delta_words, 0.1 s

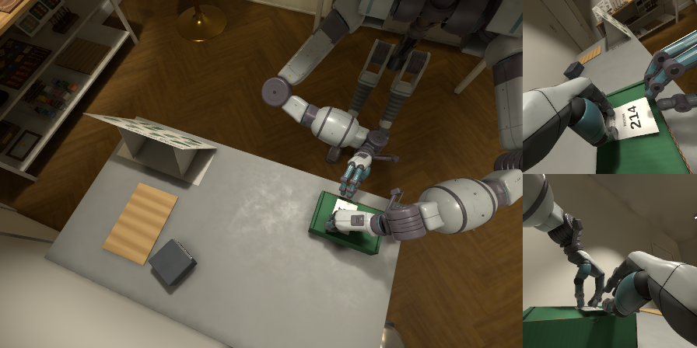R 276 925 298, -39 34 -86, -51 -85 -11, 14, tips 21 40 153, 30 75 155, 6 75 154. L 241 946 184, 0 100 0, 99 0 -13, 24, tips 21 -36 153, 30 -80 154, 6 -80 154. Base. Camera 1893, -4 93 38, 100 5 0

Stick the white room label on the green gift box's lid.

R right 6 down 1 away 16 tipaway 0 close 1t500500500i500499500m500500500 L right 1 down 12 tipaway 0 open 1t502500501m500498502 B500500500
